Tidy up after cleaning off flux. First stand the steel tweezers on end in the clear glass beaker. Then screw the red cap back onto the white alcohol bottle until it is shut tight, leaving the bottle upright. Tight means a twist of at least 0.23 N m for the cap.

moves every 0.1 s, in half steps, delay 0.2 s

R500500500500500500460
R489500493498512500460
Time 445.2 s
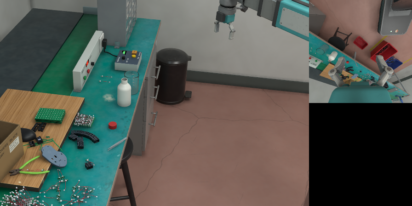C533 R574680669500600501561500421070e589631647

R466500484496528502460
R438500473495548505460
R421500461490568503464
R412498458488578503500
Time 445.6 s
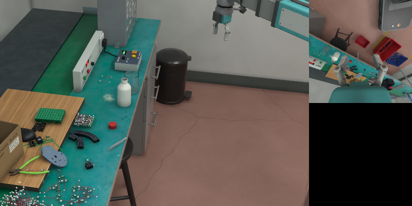C533 R569680666499600499549500413054e586631647

R406498455486580504500
R406498453484580502500
R406498455484582500500
R406496455482582498500
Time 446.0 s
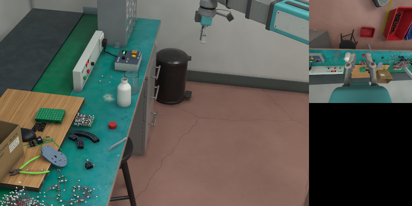C533 R549679657493599492493492401022e572631642

R406496457482580498500
R406494455479580496500
R406494455479580494500
R406494457479580492500
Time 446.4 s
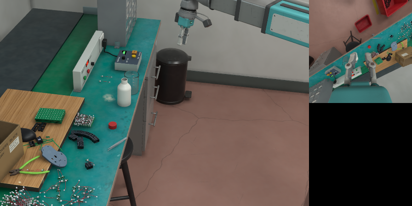C533 R528679647488598485438481424022e556631638

R408494455477578491500
R406492455475578491500
R406492455475578489500
R406492453472580485500
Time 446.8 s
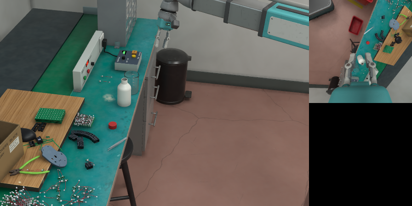C533 R508678637482596478406477476022e539631634

R406492455472580483500
R408492457472576483500
R423492465476562487500
R445494474483544490500
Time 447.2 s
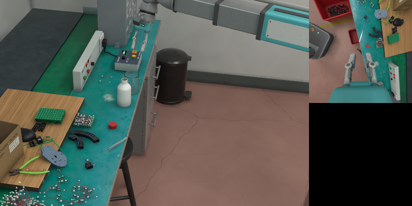C533 R487676627477593470408489538022e522631629

R472496487489524495500
R491498495
hold
hold
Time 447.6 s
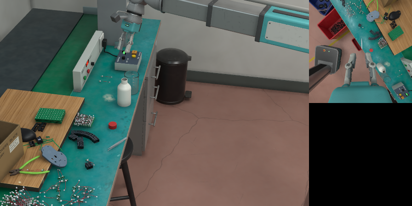C533 R476675622474591467422501562022e512631626

hold
R500504502
R500510502
R500518500e500518500
R500524500e500524498
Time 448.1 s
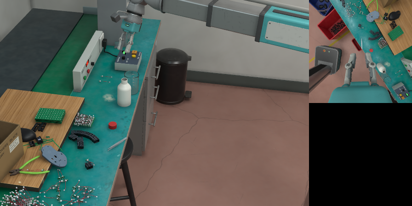C533 R476675622474591467422500562022e512631626

R500532500e500532498
R500538500e500538500
R500544500e500542498
R500550500e500542496
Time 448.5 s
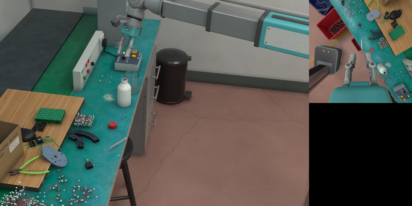C533 R476680622474591467422500562022e512636626

R500556500e497544494
R500554500e498544496
R500554500e500542498
R500554500e500544498
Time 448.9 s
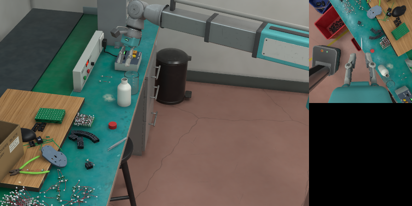C533 R476691622474591468422500562022e511646626

R500554500e500544498
R500556500e500544498
R500556500e500544498
R500554500e500542498
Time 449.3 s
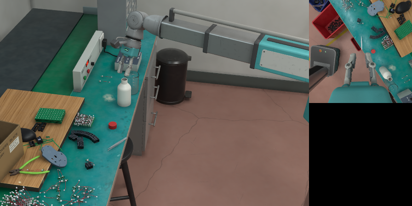C533 R476700622475591468422500562022e511656626

R500556500e500544500
R502554500e500542500
R502552500e502544500
R500554500e500544500
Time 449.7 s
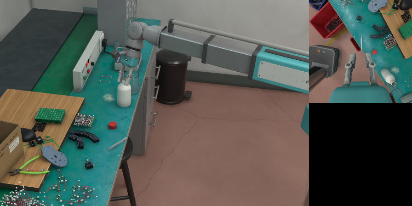C533 R476711622475591468422500562022e511666625

R500554500e498544500
R500554500e500544498
R500554500e500544500
R500554500e500542500
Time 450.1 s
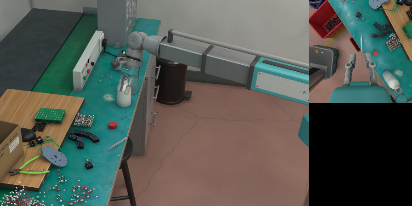C533 R476721622475591468422500562022e511676626

R500556500e500544498
R500554500e500544500
R500554500e500544500
R500554500e500544500
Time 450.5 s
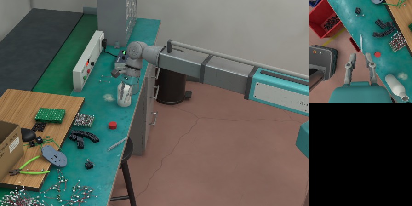C533 R476731622475591468422500562022e511686625

R500552500e500542500
R500552500e500542500
R500556500e500544498
R500554500e500542500
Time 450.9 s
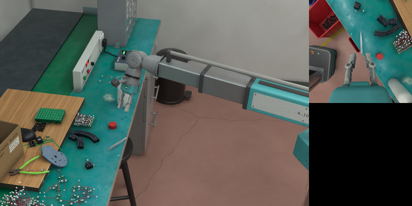C533 R476740622475591468422500562022e511696626

R500552500e500542500
R500552500e500544500
R500552500e500542500
R500550500e500542500
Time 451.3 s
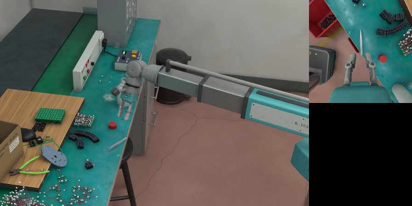C533 R476751622475591468422500562022e511706626

R500544500e502544502
R500536500e502538504
R500524500e502524502
R500514500e500514500
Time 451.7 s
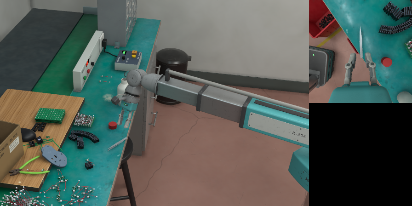C533 R476760622474591467422500562022e512716626

R500506500
hold
hold
hold
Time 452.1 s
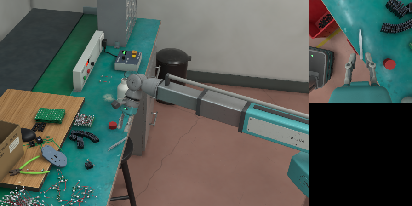C533 R476764622474591467422500562022e512720626

R498500498
R494500499
hold
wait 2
R500506502
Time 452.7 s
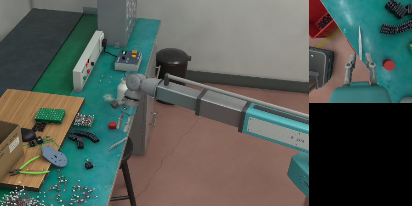C533 R475764622474591467422500562022e511720626

R500518502e500518500
R500534500e500532498
R500546500e500542496
R500550500e500544496
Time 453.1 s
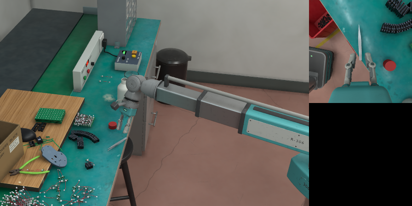C533 R476767622474591467422500562022e511721626

R500546500e500544498
R500534500e502536500
R500516500
R500502500
